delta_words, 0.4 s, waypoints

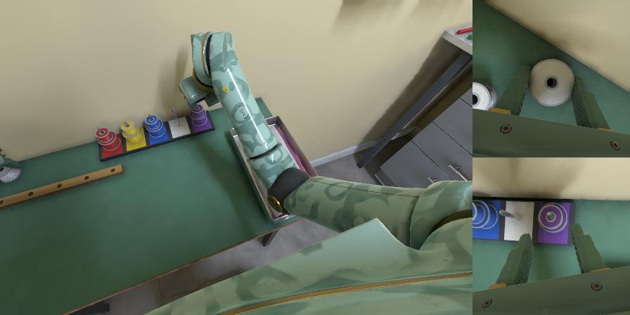R -98 401 441, -29 87 40, 81 0 58, 45. L -632 496 276, -31 87 39, 77 -1 64, 48. Base. Head -20 57. Camera 524, 0 84 54, 100 0 0

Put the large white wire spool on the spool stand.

R right 9 up 2 away 2 cw 1 L right 3 up 26 near 1 tipaway 0 close 10 B500500500 E500500
